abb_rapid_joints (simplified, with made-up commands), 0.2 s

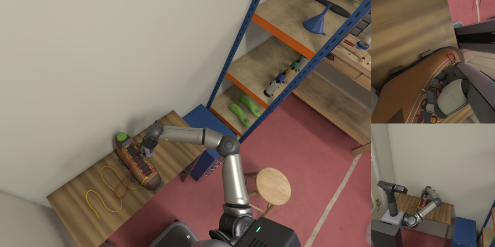R joints 114 40 58 86 120 64 20, 573 -123 145, 63 35 -69, -73 -3 -68, 5, tips 14 27 91, 15 52 92, 5 37 62, -8 34 55. Torso joints 783. Base. Camera 251 88 1043, 27 -46 -84, -68 -71 17
MoveAbsJ [114.3,40.2,57.8,85.6,120.4,64.3,19.6], v10, fine, tool0;
g_MoveTo 4.6;
Set_thumb [14.4,27.2,90.8];
Set_index [14.9,51.9,91.8];
Set_middle [5.5,36.9,62.1];
Set_ring [-8.1,33.6,55.1];
Set_torso [783.2];
Set_base [0.0,0.0,0.0];

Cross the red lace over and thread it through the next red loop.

MoveAbsJ [110.8,40.2,59.7,81.7,123.0,64.3,12.7], v80, fine, tool0;
Set_thumb [14.3,27.3,90.8];
Set_index [14.8,51.6,91.8];
Set_middle [5.4,36.6,61.3];
Set_ring [-8.1,33.7,54.7];
Set_base [0.0,-0.2,0.0];
